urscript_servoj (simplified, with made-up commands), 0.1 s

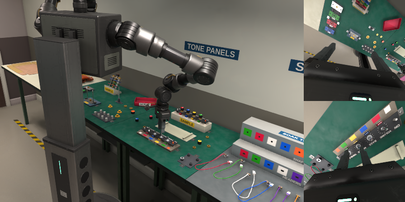R joints 46 62 -98 125 -58 -42 5, 245 -356 92, 0 0 -100, 68 73 0, 33. L joints 131 35 -133 83 -78 35 130, 565 387 520, 0 0 -100, 0 -100 0, 110. Torso joints 931. Base. Camera -901 -885 778, 82 43 -38, 47 -88 3
right: servoj([0.7958, 1.0832, -1.7084, 2.1814, -1.0122, -0.7396, 0.0820])
right: rq_move(179)
left: servoj([2.2945, 0.6035, -2.3215, 1.4542, -1.3606, 0.6059, 2.2618])
left: rq_move(0)
set_torso([0.931])
set_base([0.000, 0.000, 0.0000])

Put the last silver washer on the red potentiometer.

right: servoj([0.6934, 1.2569, -1.6977, 2.1608, -0.7940, -0.7011, -0.1963])
left: servoj([2.2937, 0.6038, -2.3228, 1.4517, -1.3601, 0.6060, 2.2591])
set_base([0.000, 0.000, 0.0002])
